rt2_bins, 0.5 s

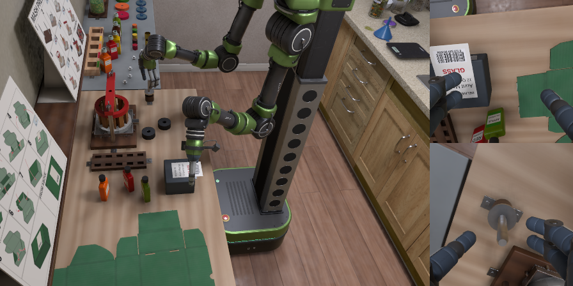R 537 -196 109, 1 0 -100, -50 87 0, 57, tips 0 -38 145, 12 36 146, -12 36 146. L 406 435 177, 0 0 -100, 18 98 0, 90, tips 0 54 146, 12 -53 147, -12 -52 146. Base. Camera 555 1306 1170, -17 -70 -69, -98 16 9

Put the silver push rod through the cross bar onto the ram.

0 127 128 109 128 130 130 139 128 128 128 128 128 128 128 128 128 128 128 128 128 128 128 72 128 128 128 128 128 128 128 128 128 128 128 128
